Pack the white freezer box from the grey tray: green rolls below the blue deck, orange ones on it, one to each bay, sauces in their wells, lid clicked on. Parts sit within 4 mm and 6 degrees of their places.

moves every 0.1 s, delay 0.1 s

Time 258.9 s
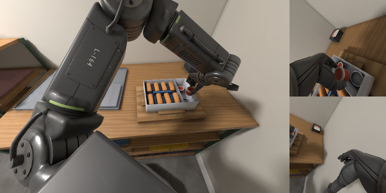C548 R612523259500600500554500584081t513490603i518589604m503590605r489590602l476588586e588502169 L556588334483598505473500404022t513485605i512437605m505462553r492465547l482465542e488511316 E533548

hold
hold
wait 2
L497500501
L496500501
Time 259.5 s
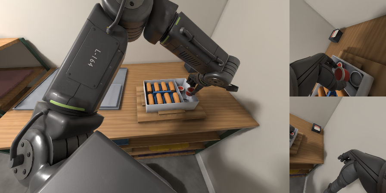C548 R612523259500600500554500584081t513490603i518589604m503590605r489590602l476588586e588503169 L557588334483598505473500404022t513485605i512437605m505462553r492465547l482465542e489511316 E533548

hold
hold
hold
L499508499
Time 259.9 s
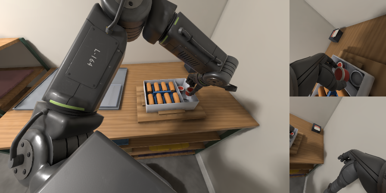C548 R612523259500600500554500584081t513490603i518589604m503590605r489590602l476588586e588503169 L556588334483599505473500404022t513485605i512437605m505462553r492465547l482465542e488511316 E533548

L500517499
L500528499e512511502
L499533500
L499535499
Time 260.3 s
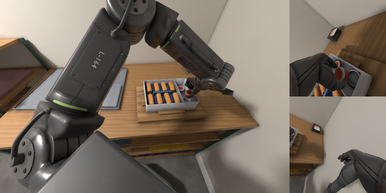C548 R612523259500600500554500584081t513490603i518589604m503590605r489590602l476588586e588503169 L556594334483598505473500404022t513485605i512437605m505462553r492465547l482465542e490514317 E533548

L499534499t499488497i502514497r500499499e510522508
L498527499e506522510
L498518500e502519510
L498509500
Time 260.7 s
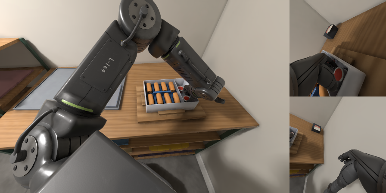C548 R612523259500600500554500584081t513490603i518589604m503590605r489590602l476588586e588503169 L556605334483598505473500404023t511485604i512438605m505462553r492464547l482465542e493520319 E533548

hold
L499501499t502487499i502513498
hold
hold
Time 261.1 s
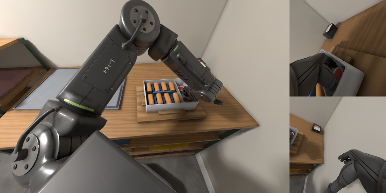C548 R612523259500600500554500584081t513490603i518589604m503590605r489590602l476588586e588503168 L556607334483598505473500404023t511485604i513438605m505462553r492464547l482465542e493522320 E533548

hold
Lt501490498i501510498
Lt500497500i500503500
Lt500501500i500499500
Lt500501500i500499500
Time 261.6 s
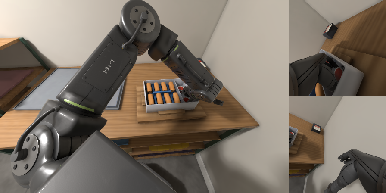C548 R612523259500600500554500584081t513490603i518589604m503590605r489590602l476588586e588503168 L556607334483598505473500404024t512486605i513437606m505462553r492464547l482465542e493522320 E533548

Lt500502500i500498500
Lt500502500i500498500
Lt500505500i500496500m500500501r500501501l500500501
Lt501504500m500501505l500501503
Lm500502506r500500504l501502505
Lt502503499m500501506r500501503l500501503
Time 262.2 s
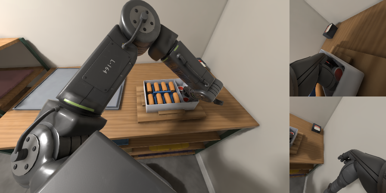C548 R612523259500600500554500584081t513490603i518589604m503590605r489590602l476588586e588503168 L556607334483598505473500404030t511490605i513432606m505463555r492465547l481465543e493522320 E533548

L499497499m500500505r500501506l501502503
L499487499t501502499l501501502
L499474498r500501504l501501502
L498461498r500500502
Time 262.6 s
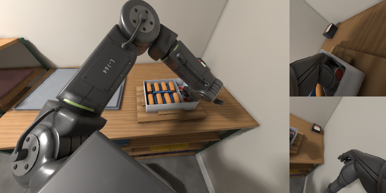C548 R612523259500600500554500584081t513490603i518589604m503590605r489590602l476588586e588503168 L556606334483599504473500404031t513491604i513431606m505464562r492466553l482468548e493522320 E533548

L495454500499502499500t500499501l500500501
L479457504497505498500e463476503
L461465507496507497500e445477508
L444477509495508497500t500499500l500500501e431484512
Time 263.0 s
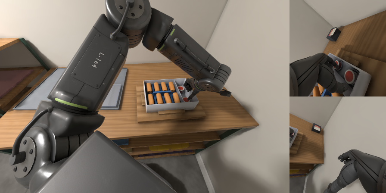C548 R612523259500600500554500584081t513490603i518589604m503590605r489590602l476588586e588503169 L555593334484599504471499404031t513491605i513431606m505464562r492466555l482468549e486515320 E533548

L434488509495508497500e423493514
L430496509495507497500e419501512
L429500509495505497500e417507507
L429501509495504497500e413520505
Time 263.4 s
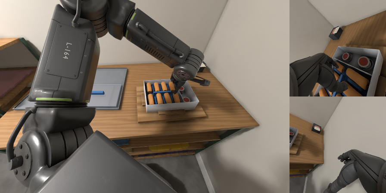C548 R612523259500600500554500584081t513490603i518589604m503590605r489590602l476588586e588503168 L536587337489599500462496408030t513490605i513431606m505464562r492466555l482468550e462511324 E533548

L429501509495503497500e410532501
L429500510496502497500
L429501510496501497500
L429501509497500497500e417559479
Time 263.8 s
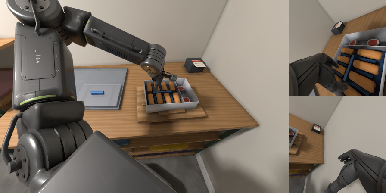C548 R613523259499600500554500584081t513490603i518589604m503590605r489590602l476588586e588503169 L513587340493600496458493410030t513490605i513431606m505464562r492466555l482468550e432519325 E533548

L430501508497498497500e421569472
L430501508498497497500e431578465
L433502508498496497500
Re500500501 L445502506498496498500e460559463
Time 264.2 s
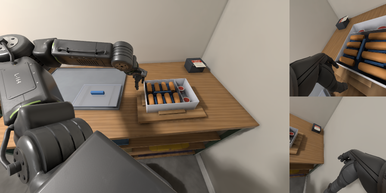C548 R613523259500600500554500584081t513490603i518589604m503590605r489590602l476588586e589503169 L490587343498600492458492409030t513490605i513431606m505464562r492466555l482468550e405541316 E533548

L458501505499496499500e474536470
Re501499500 L467501504500496501500e482517475
L472500503500496500500
L474500502500496500500
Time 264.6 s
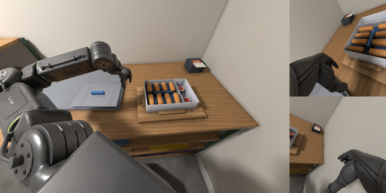C548 R613524259500600500554500584081t513490603i518589604m503590605r489590602l476588586e589503169 L475588346502600491462492408030t513490605i513431606m505464562r492466555l482468550e394557305 E533548

L472500503500496499500
L459500505500494498500e483510466
L446500507500492497500e477508452
L435500508501490496500e478500444
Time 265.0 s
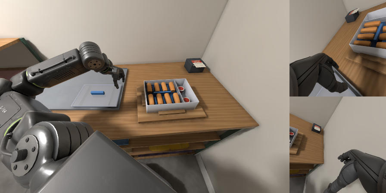C548 R613524259500600500554500584081t513490603i518589604m503590605r489590602l476588586e589503169 L465588347504600491466493406030t513490605i513431606m505464562r492466555l482468550e389561297 E533548

L431502508502488496500e479493439
L430507508502487496500e485491443
L433514507502486496500e489496447
L442524506503486496500e494502456
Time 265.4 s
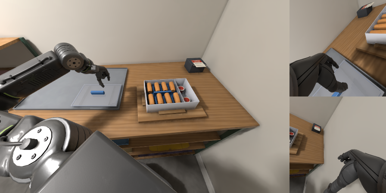C548 R613523259500600500554500584081t513490603i518589604m503590605r489590602l476588586e589503169 L443588350510599493478495403030t513490605i513431606m505464562r492466555l482468550e382560278 E533548

L454532505503485496500e497505466
L471534502503487496500e499507475
L486529500502490497500
L496518499
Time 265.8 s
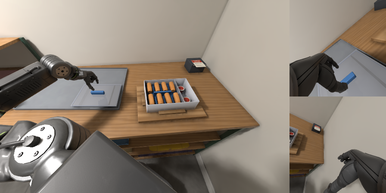C548 R613523259500600500554500584081t513490603i518589604m503590605r489590602l476588586e589503169 L427598352516599498494499400030t513490605i513431606m505464562r492466555l482468550e381561265 E533548

hold
hold
hold
hold
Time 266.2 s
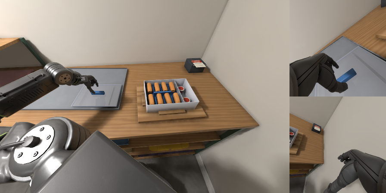C548 R613523259500600500554500584081t513490603i518589604m503590605r489590602l476588586e589503169 L426602352517598499498500400030t513490605i513431606m505464562r492466555l482468550e381562264 E533548

hold
hold
L501500499
L502500499
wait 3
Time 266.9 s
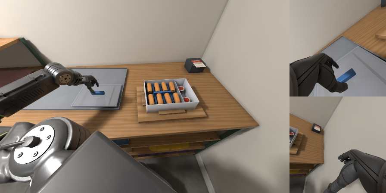C548 R613523259500600500554500584081t513490603i518589604m503590605r489590602l476588586e589503169 L426603352517598499498500400030t513490605i513431606m505464562r492466555l482468550e381562264 E533548

L500508500t500497500i500503500
L500516500t500491500i500509500
L500521500t500498500i500504500
L500521500t500493499i501506499m500500499r500500499l500499499
L500515499501499500500t500499500i500504500m500500501r499500500l500499500
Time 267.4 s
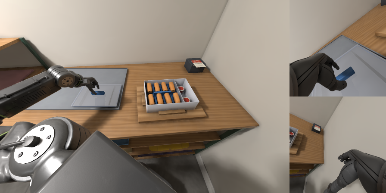C548 R613523259500600500554500584081t513490603i518589604m503590605r489590602l476588586e589503169 L426607352517598499498500400022t513485605i513437606m505464562r492466555l482468550e381562264 E533548

Lt500496500i500505500m500500501
Lt499497500
L500500499500500500500t499496500
Lt500496499i500505499m500500499
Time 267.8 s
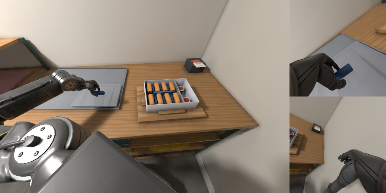C548 R613523259500600500554500584081t513490603i518589604m503590605r489590602l476588586e589503169 L426611352517598500499500400016t513482604i513442606m505464563r491466555l482467550e381563264 E533548

L500499500t500499500i499500500m500500499r501500500
Lt500499500
Lt500497500i500504500m500500501
Lt500496500
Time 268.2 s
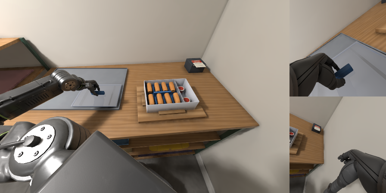C548 R613523259500600500554500584081t513490603i518589604m503590605r489590602l476588586e589503169 L426611352517598500499500400012t513479604i512443606m505464562r492466555l482467550e381562264 E533548

Lt500496500i501506500
Lt500496500i501505500
Lt500499500i501505500
Lt500498499i500504498m500500499
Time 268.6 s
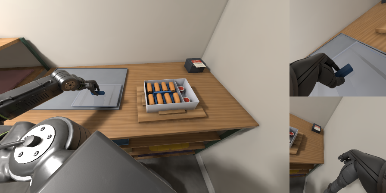C548 R613523259500600500554500584081t513490603i518589604m503590605r489590602l476588586e589503169 L426611352517598500499500400006t513475605i513449606m505464563r492466555l482467550e381562264 E533548

Lt501493498i501508497m500500498r500500498l500500498
Lt501488496i501511495m500500497
Lm500500497r500500497l501500498e500496501
Lt501488497m500500497l501500498e498481501
Re500501500 Lt501489497m500500497r499500498e499467505
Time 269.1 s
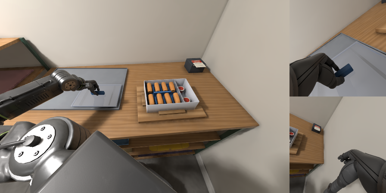C548 R613523259500600500554500584081t513490603i518589604m503590605r489590602l476588586e589503169 L426611352517598500499500400005t513474604i513451605m505463560r492466553l482467548e381562264 E533548

Lr499500498l500500498e500457507
Li502511497m500500497r500500498l500500498e503456511
Le505456511
Lm500500497r500500498l500500498e507458512
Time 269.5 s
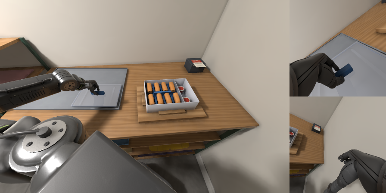C548 R613523259500600500554500584081t513490603i518589604m503590605r489590602l476588586e589503169 L426611352517598500499500400005t513474604i513450605m506463556r492466550l482467545e381550266 E533548

Le509459513
Le511460514
Lm500499499r500499499l500499499e513461515
Le514463515
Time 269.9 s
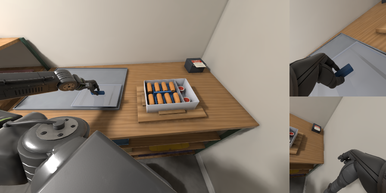C548 R613523259500600500554500584081t513490603i518589604m503590605r489590602l476588586e589503169 L426610353517598500499500400005t513474604i514450605m506463554r492466549l482467544e384536270 E533548

L500491499e515465510
L501480499e515466502
L506465500501500500500m500500499r500499499l500499499e514468494
L515454500502499499500
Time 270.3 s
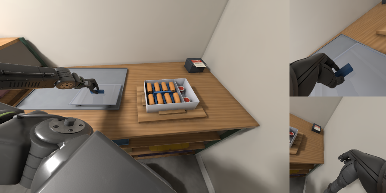C548 R613523259500600500554500584081t513490603i518589604m503590605r489590602l476588586e589503169 L426607352517598500499500400004t513473604i513449606m506462553r492465548l482466543e388524274 E533548

L529451501
L543457503502499499500
L553466505502499499500
L559472505
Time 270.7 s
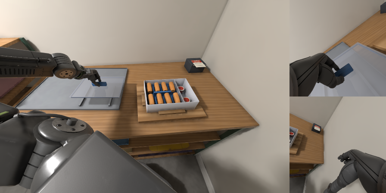C548 R613523259500600500554500584081t513490603i518589604m503590605r489590602l476588586e589503169 L437592354518598502500502400004t513473604i513449606m506462552r492464547l481465542e392517272 E533548

L563478505502499499500
L565483503502499499500
L566489502
L567493501502499499500e511544566
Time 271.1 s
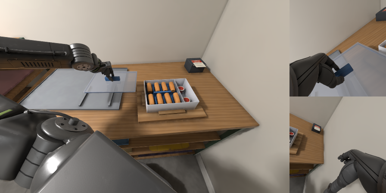C548 R613523259500600500554500584081t513490603i518589604m503590605r489590602l476588586e589503169 L457585355518598504501504400004t513473604i513449606m506462552r492464547l481465542e392521283 E533548

L560496499t501491498i502513495e514554565
L549497498e518542553
L538497498501498498500e523507536
L536497497t501489497i501511496
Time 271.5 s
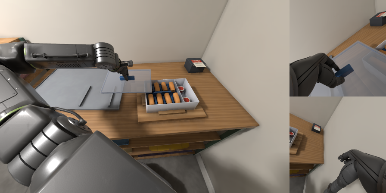C548 R613523259500600500554500584081t513490603i518589604m503590605r489590602l476588586e589503168 L477584355518598505502505400005t513475604i514451605m506462552r492464547l481465542e396536304 E533548

L546497494501499499500
L558498491
L567499489499500499500
L570500486e577462526
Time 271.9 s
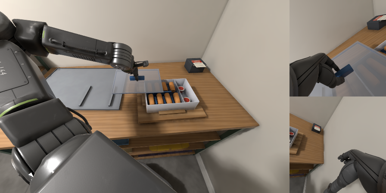C548 R613523259500600500554500584081t513490603i518589604m503590605r489590602l476588586e589503169 L491584354518598506505506400005t512475604i513451605m506462552r492464547l481465542e410523313 E533548

L569500484499500499500e575473522
L568499481499500499500e571487521
L566499480498500499500e570492516
L563501480497500499500t502488496i502510496e566497513
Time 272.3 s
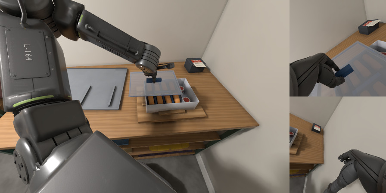C548 R613523259500600500554500584081t513490603i518589604m503590605r489590602l476588586e589503169 L514584349517598505506504400005t512475604i513451605m506462552r492464547l481465542e435512321 E533548

L552505484497499500500e553508514
L538509488497499500500e537520517
L521508492e520520514
L509505496
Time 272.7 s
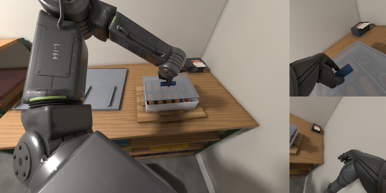C548 R613523259500600500554500584081t513490603i518589604m503590605r489590602l476588586e588503169 L530586344517599502508500400005t513474604i514450605m506462552r492464547l481465542e453513326 E533548

hold
hold
hold
hold
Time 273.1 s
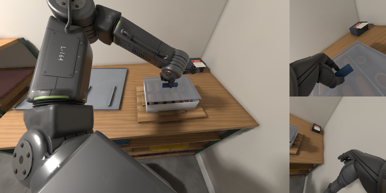C548 R612523259500600500554500584081t513490603i518589604m503590605r489590602l476588586e588503168 L532587344517598501508500400005t513474604i514450605m506462552r492464547l481465542e455516328 E533548

L499502500
L499505499500499500500e503506503
L500507499e504509505
L500508499500498500500e504510506
L499507500e503508504
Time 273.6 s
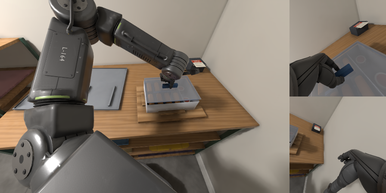C548 R613523259500600500554500584081t513490603i518589604m503590605r489590602l476588586e588503168 L532588344517599501508500400005t513474604i514450605m506462552r492464547l481465542e456518328 E533548

L499507499e503507503
L499506499500500500500e502506503
L499505499
L499505500
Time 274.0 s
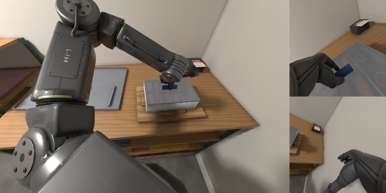C548 R613523259500600500554500584081t513490603i518589604m503590605r489590602l476588586e588503168 L532591344517599502510500400005t513474604i514450605m506462552r492464547l481465542e457520330 E533548

L499505500
L499506499
L499507499
L499508500
